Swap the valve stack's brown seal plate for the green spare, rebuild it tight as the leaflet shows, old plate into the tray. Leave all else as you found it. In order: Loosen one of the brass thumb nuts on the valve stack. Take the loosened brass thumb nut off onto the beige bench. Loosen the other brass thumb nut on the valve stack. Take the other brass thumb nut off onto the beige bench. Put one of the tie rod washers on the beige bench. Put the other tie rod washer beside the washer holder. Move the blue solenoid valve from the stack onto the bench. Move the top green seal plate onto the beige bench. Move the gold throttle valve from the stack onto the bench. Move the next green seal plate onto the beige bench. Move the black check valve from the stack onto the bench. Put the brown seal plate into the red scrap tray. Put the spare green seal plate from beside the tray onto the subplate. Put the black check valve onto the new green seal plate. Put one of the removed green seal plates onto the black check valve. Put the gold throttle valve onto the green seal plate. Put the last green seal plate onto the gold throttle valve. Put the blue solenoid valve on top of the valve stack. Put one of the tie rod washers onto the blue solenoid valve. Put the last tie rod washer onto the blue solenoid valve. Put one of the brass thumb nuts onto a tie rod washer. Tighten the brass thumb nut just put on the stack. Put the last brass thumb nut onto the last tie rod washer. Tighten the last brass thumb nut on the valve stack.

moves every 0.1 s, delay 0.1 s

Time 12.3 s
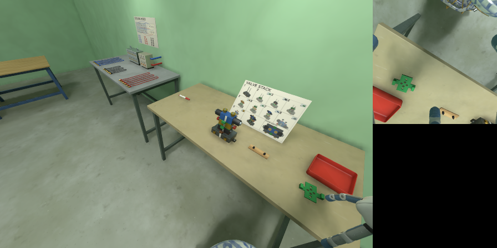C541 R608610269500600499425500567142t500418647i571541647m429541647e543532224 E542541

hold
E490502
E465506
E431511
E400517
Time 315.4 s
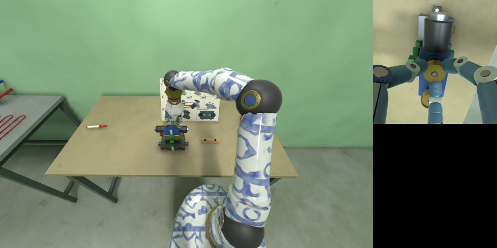C548 R487630369499600500449499414022t500481645i516509646m484510646e542547312 E500548

R501501501499554500500
R501501502499554500500
R501501501500553500500
R501501501500553500500
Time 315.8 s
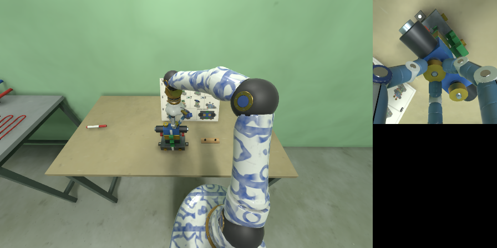C548 R487630369500600500403500477022t500481645i516509646m484510646e537545309 E500548

R501501501500554500500
R501501501499554500500
R502501501499554500500
R502501501500554500500
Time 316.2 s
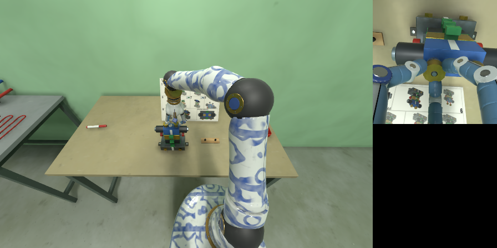C548 R487630369500600500415500553022t500481646i516509646m484510646e533543306 E500548

R501501500500554500500
R501501500500554500500
R501501500499554500500
R501501500499554500500
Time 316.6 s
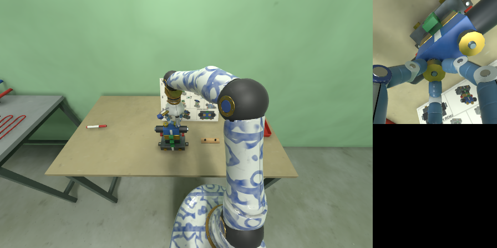C548 R487630369500600500479500598022t500481646i517509646m485510646e529542304 E500548

R501501500500553500500
R501500500500553500500m515487490
R501500500500554500500
R501501500500554500500
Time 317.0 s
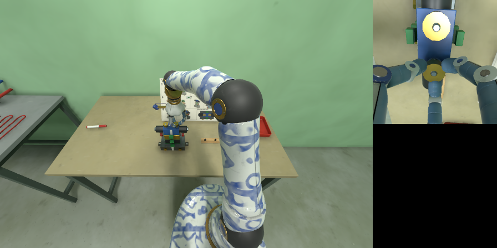C548 R488630369500600500555500583022t500480646i516509646m484509646e525541302 E500548

R500501500500553501500
R500500500499553501500e496500498
R500500500499553500500
R500501500500553500500
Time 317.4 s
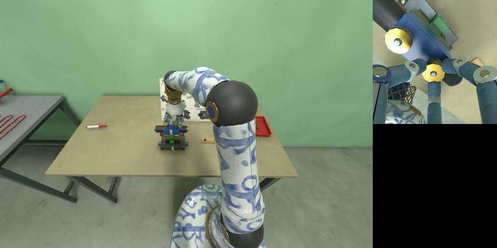C548 R488630369499600500598501518022t500480646i516509646m484509646e522541300 E500548

R500500500500553500500
R500500501499553500500
R499500501499551500500
R499500501500541500500
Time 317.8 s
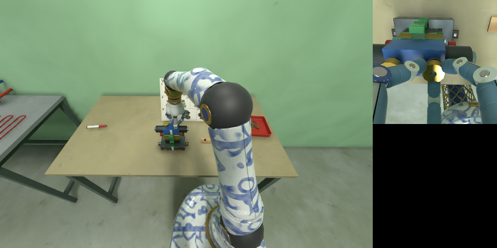C548 R488630369500600500582500442022t500480646i515509646m483509646e519541299 E500548

R500501501500529500500e491500496
R500502501500524500500e476503491
R500502501500523500500e460508486
R499501501500519500500t500515493i484489490m518488490e459511485
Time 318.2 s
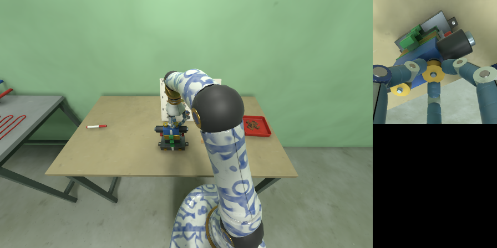C548 R488631369499600499543500410022t500480646i515509646m483508646e513542297 E500548

R499500502
R500500502501502499500
hold
hold
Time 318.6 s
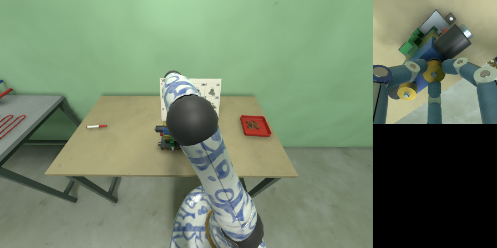C548 R488630369500600500527500404022t500481645i515510646m483509646e503544293 E500548

R500501501500499500500t500509497i490492495m511492495
Rt500501499i498499499m502499499
Rt500499500i501500500m499500500
R500501501500496500500t500499500i501501500m499501500
R500501501500478500500t500498500i501501500m498501500
R500501501500458500500t500497500i502501500m498501500
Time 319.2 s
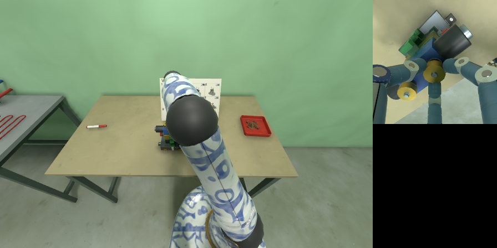C548 R488630369500600500529500404026t500479646i517511647m481511647e503544293 E500548

R500500500501448500500t500494500i506502500m495503500
R500499500501446500500t500496501
R500499500500447500500
R500500500500447500500t500499501m499501500
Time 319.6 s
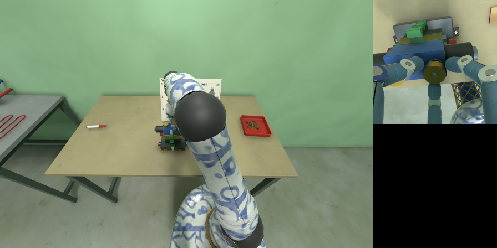C548 R488631369500600500584500446035t500474646i521513647m477513647e507543294 E500548

R500500500501447500500t500499500
R501499500501447500500
R500500500500447500500
R500500500500447500500
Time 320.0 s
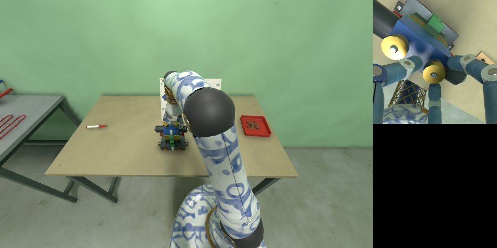C548 R488630369500600500597500522038t500473647i523514647m476514647e511542296 E500548

R500500500501447500500
R500500499501447500500
R500500500500447499500
R501499500500447499500e504500503
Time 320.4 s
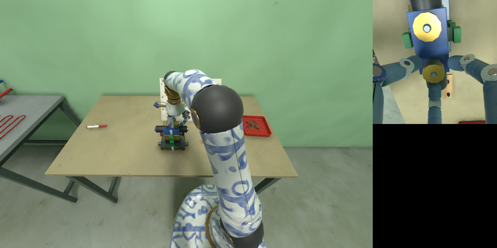C548 R488631369500600500552500585038t500473647i523514647m476514647e515541297 E500548

R500500500500447500500
R500500500500447500500
R500500500500447500500
R500500500500447500500
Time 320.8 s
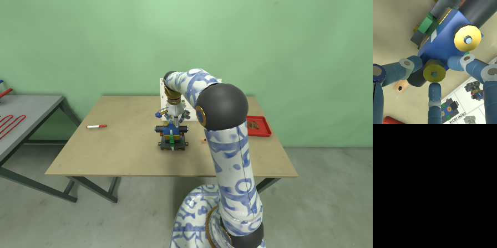C548 R488631369500600500475500597038t500473647i523514647m476514647e518541299 E500548

R500499500501447500500
R500499500501447500500
R500500500500447500500
R500501500500446499500
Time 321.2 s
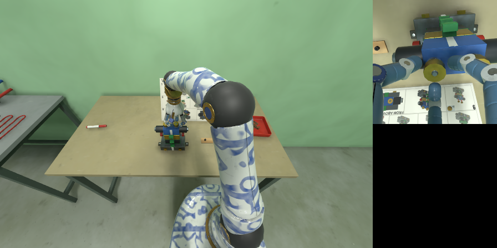C548 R488631369500600500413499550038t500473647i523514647m476514647e521541300 E500548

R500500500501447499500
R500499499501447500500
R500500499500447500500
R500500500500447500500
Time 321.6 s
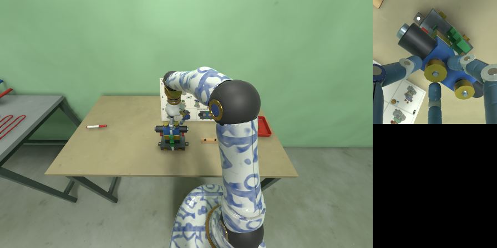C548 R488631369500600500404500473038t500473647i523514647m476514647e525541302 E500548

R500500500500447500500
R501500500501447500500
R500500500501447500500
R500500500501447499500
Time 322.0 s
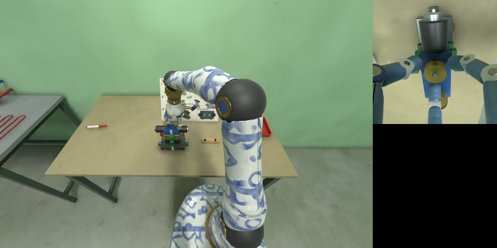C548 R488631369500600500452500412038t500473647i523514647m476514647e528542304 E500548

R500500500500447500500e505501503
R500500500500449500500
R500500500501458500500
R501501499500468500500e519507512
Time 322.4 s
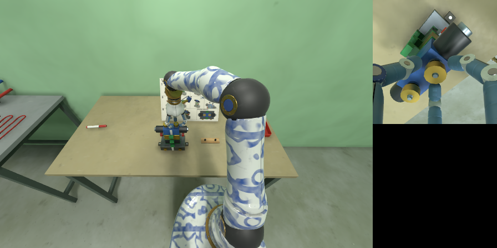C548 R487631369500600500529500404038t500473647i523514647m476514647e531543305 E500548

R500502499499473500500e537517525
R501500501500476500500t500502500i498499500m502499500e545526532
R501498501501484500500t500505500i495497500m505497500e533521523
R500498500
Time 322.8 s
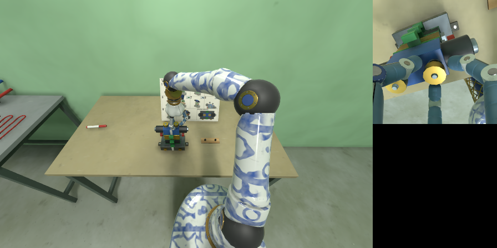C548 R488631369500600500567499426038t500473647i523513647m476514647e544549314 E500548

Rt500505500i495497500m505497500
R499500500499501500500t500505500i495497500m505497500e504505504
Rt500505500i495497500m503499500
Rt500501500i498499500m500500499
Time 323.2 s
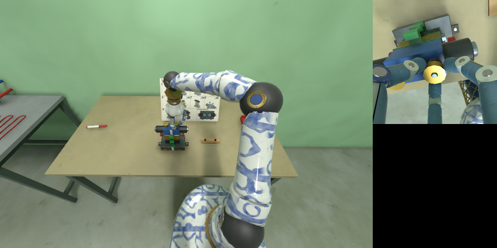C548 R488631369500600500571500429026t500479647i518510647m481511647e548552317 E500548

Rt500505497i493496496m509495495
Rt500510495i487493493m515491492
R500500500500503500500t500511494i486492492m516491492
R500500500500520500500t500511495m515491493
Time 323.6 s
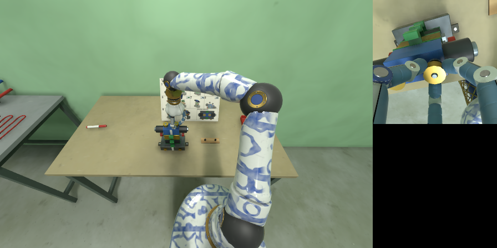C548 R487631369500600500570500429023t500481646i516509647m482510646e548553318 E500548

R501499500500541500500t500510496m514491493
R501499500500551500500t500510496m515490493
R500499500500553500500t500512494i484491491m517490491
R500499500500553500500t500514494i482490490m519489490
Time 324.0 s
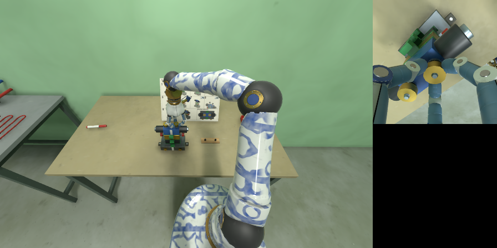C548 R488631369500600500518500402023t500481646i516509646m482510647e545550315 E500548

R500499501500553500500t500515493i481490489m519488489
R500499501500553500500
R501499501500553500500
R501499500500553500500
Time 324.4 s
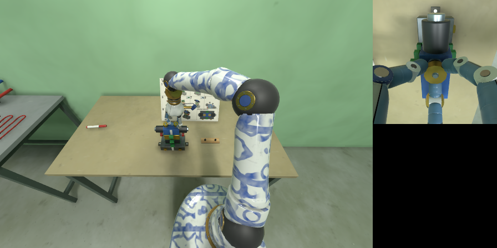C548 R488631369500600500442500419022t500482646i516509646m483510646e539546311 E500548

R500499500500553500500
R500499501500553500500
R500499501500553500500
R500499501499553501500
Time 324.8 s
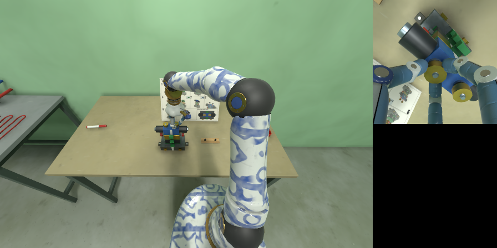C548 R488631369500600500401500485022t500482646i517509646m484510646e535544308 E500548

R501499501499553501500
R501499501500554500500
R500499500500553500500
R500499501500553500500
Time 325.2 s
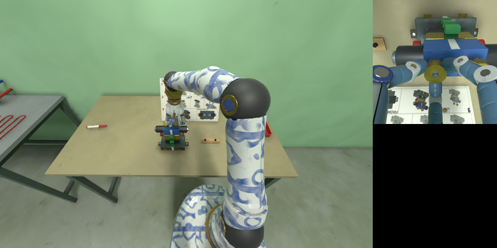C548 R488631369500600500420500560022t500481646i517509647m484510646e531543305 E500548

R500499501500553500500i479491488m517488490
R500499501500553500500
R501499501499553500500
R501499501499553501500e496499498
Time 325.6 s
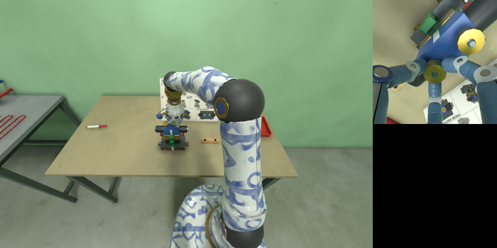C548 R488631369500600500487500599022t500481646i517508646m484509646e527542303 E500548

R500499501500553500500
R501499501500554500500
R500499501500554500500
R501499501500553500500
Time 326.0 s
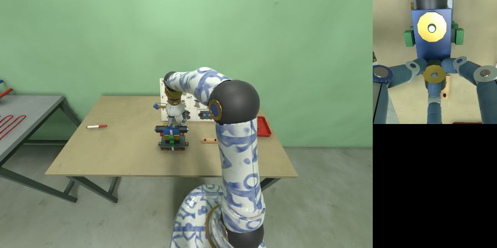C548 R488631369500600499563501578022t500480646i516508646m483509646e524542302 E500548

R501499501500553500500
R501499501500553500500
R501499501500553500500
R501499501500553500500
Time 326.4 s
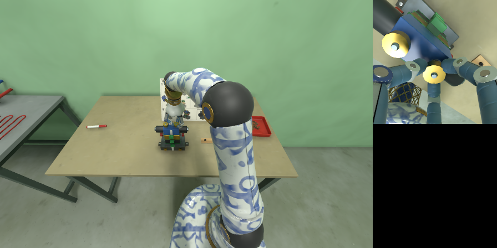C548 R488631369500600500599500510022t500481646i516509646m483509646e520541300 E500548

R501498501500553500500
R501498501500553500500i481491490m519491490
R501499501500552500500
R501499500500542500500
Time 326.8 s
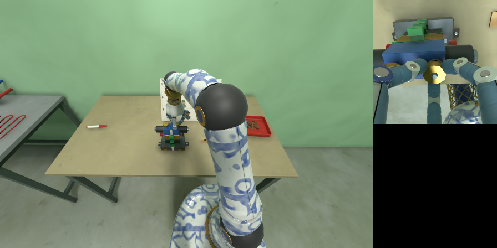C548 R488631369500600500577500436022t500481646i515510646m482509647e517541298 E500548

R501499501500530500500
R501500500500524500500e484503494
R501500500499523499500i481489489m520489489e465508487
R501499500500519499500e460510486
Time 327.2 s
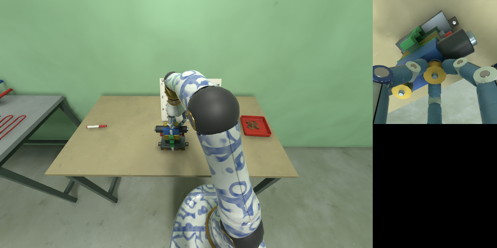C548 R488631369499600500540500408022t500481646i515510646m482510647e513542296 E500548

R500498501501510500500
hold
Rt500512494i483490490m518490490
R501499500500500499500t500514493i481489488m520489489
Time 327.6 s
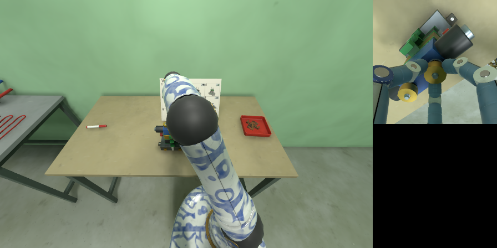C548 R488631369499600500527500404022t500482646i516510647m483510647e503544293 E500548

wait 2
R501499500500499500500t500508496i488493494m512493494
Rt500501499i498499499m502499499
Rt500499500i501500500m499500500
R501499501500496500500t500499500i501501500m499501500
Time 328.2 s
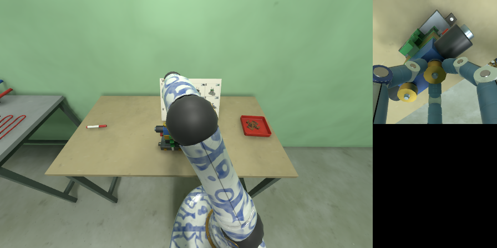C548 R488631369500600500527500404024t500480646i516510647m482511647e503544293 E500548

R500499500500478500500t500498500i502501500m499501500
R500500500501458499500t500498500i502501500m499501500
R500500500501448499500t500494500i506503499m496502499
R500500500500447500500
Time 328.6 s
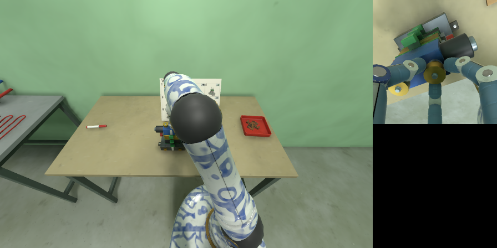C548 R488631369500600500564500423029t500478646i519511647m480512647e505544293 E500548

R500499500500447500500i504502500
R500500500500447500500m499501500
R500500500500447500500e506499502
R500500500501447500500
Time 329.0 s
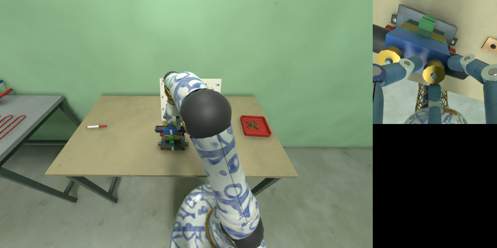C548 R488631369500600500600500492038t500474646i523514647m476514646e509542295 E500548

R500499500501447500500
R501499499500447500500
R500500500500447500500
R500500500500446500500
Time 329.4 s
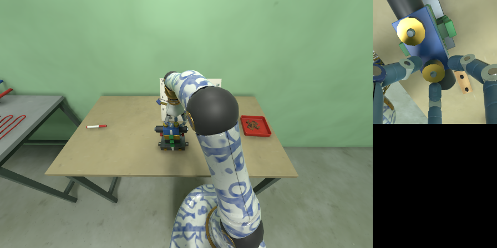C548 R488631369500600500575500566038t500474646i523514647m476514647e513542296 E500548

R500500500500447499500
R500500500500447500500
R500500500500447500500
R500499500501447500500
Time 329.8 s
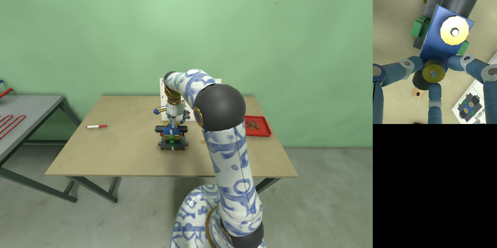C548 R488631369500600500505500600038t500474646i523514647m477514647e516541298 E500548

R500499500501447500500
R500500500500447500500
R500500500500447499500
R500500500501447499500
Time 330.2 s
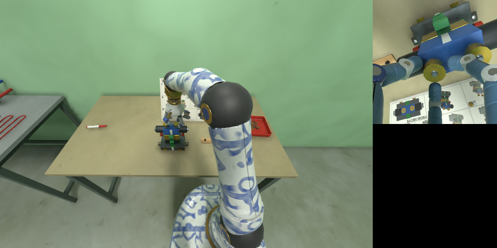C548 R488631369500600500432500573038t500474646i523514647m477514647e520541299 E500548

R500500499500447500500
R500500500500447500500
R501500500500447500500
R500500500500447500500
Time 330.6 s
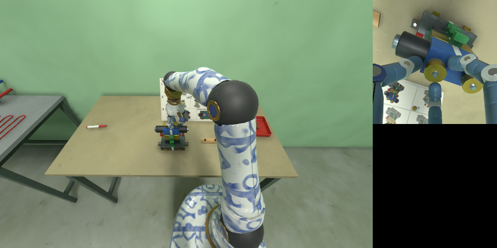C548 R488631369500600500400500502038t500474646i523514647m477514647e523541301 E500548

R500500500501447500500
R500500500501447500500
R500500499501447500500
R500500500500446499500e505501503
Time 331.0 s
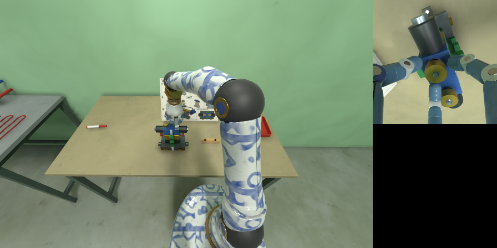C548 R488631369500600500428500430038t500474646i523514647m477514647e527542303 E500548

R500500500500447499500
R500500500501447500500
R501499500501447500500
R501499500500449500500
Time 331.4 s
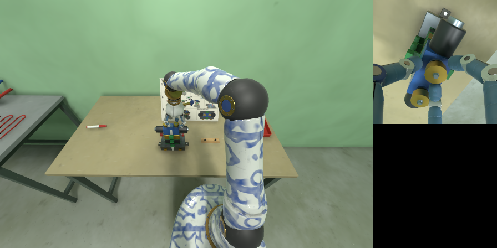C548 R488631369500600500501500400038t500474646i523514647m477514647e529542305 E500548

R500500500500458500500
R500502499500468500500e518507511
R500502498500472500500e536517524
R501500500500475500500t500502500i498498500m502499500e544526532
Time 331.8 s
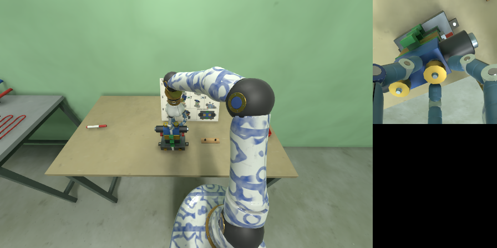C548 R488632369500600500556500417038t500474646i523514647m477514647e535544308 E500548

R501498502500485501500t500504500i496497500m504497500e531521523
Ri496497500
Rt500504500i495498500m504497500e504504504
R499499499500501500500t500504500i495498500m504498500
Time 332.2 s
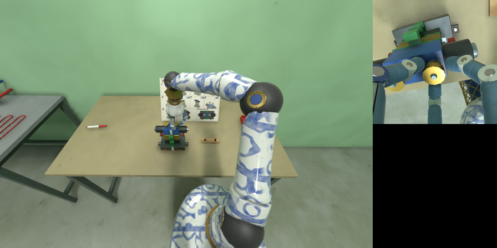C548 R488631369500600500571500429030t500477646i520511647m480511647e547552317 E500548

Rt500504500i495498500m504498500
R500500500t500504500i495497500m501500500
Rt500502499i497498498m504498498
Rt500507497i490494495m511494495
R500500499500504500500t500510495i486492492m515491492
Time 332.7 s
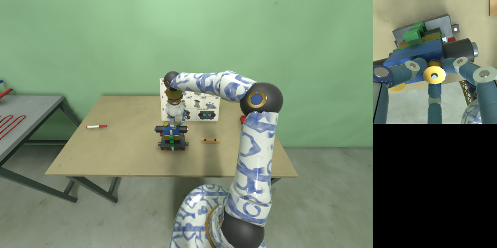C548 R488631369500600500570500429024t500480647i516510647m482510647e548552317 E500548

R500500500500523500500
R500500500500543500500m513492493
R500499500500553500500t500510496i486494493m514491493e490492492
R500499500499554500500t500511495i483492491m515490492
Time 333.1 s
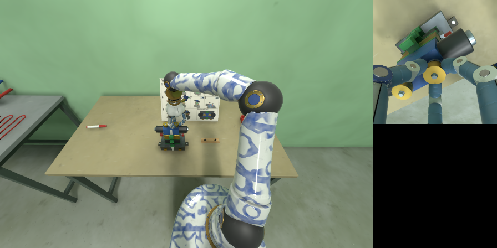C548 R488631369500600500534500406022t500481646i516508646m483510646e545550315 E500548

R500499500499554500500t500513494i482492490m517489490
R500499501500555500500i481491489m518488489
R500499501500555500500t500513494
R500499501500555500500
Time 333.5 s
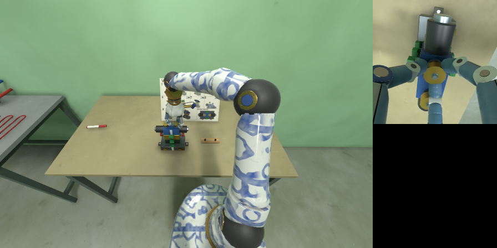C548 R488631369500600500454500411022t500482646i516509646m483510646e541547312 E500548

R500499501500555500500
R500499501500554500500
R500499501500554500500
R500499501500555500500i479492489
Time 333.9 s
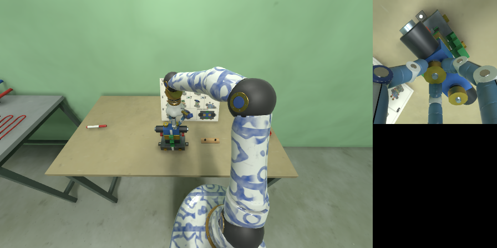C548 R488631369500600500404500472022t500482646i516508646m484511646e536544308 E500548

R500499502500555500500
R500499502500554501500
R501499502500555501500
R501499502499555500500
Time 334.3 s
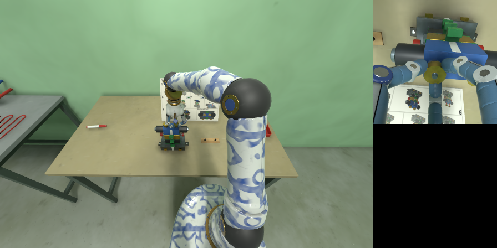C548 R488632369500600500414500552022t500481646i516508646m484510646e531543305 E500548

R501499502499554500500i479493489m516487490
R501499502500554500500
R502499501500555500500
R502499501500555500500
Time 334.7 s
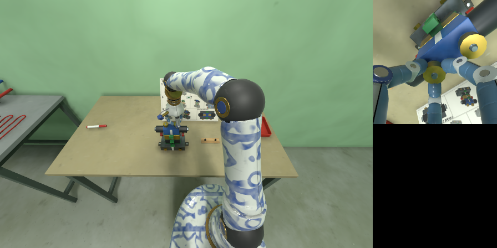C548 R487631369500600500479500598022t500481646i516508646m483509646e527542304 E500548

R502499501500555500500
R502499501500555500500
R502499501500555500500
R502499500500554500500
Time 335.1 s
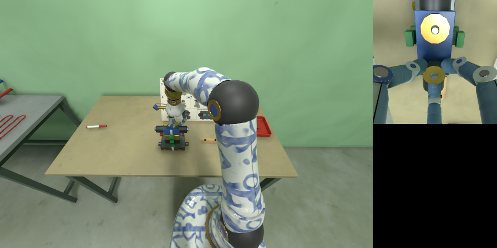C548 R488632369500600500558500582022t500481646i516508646m483509646e524542301 E500548

R502499500500554500500
R502499500499555500500e496500498
R501499500499555500500
R501499500500553500500
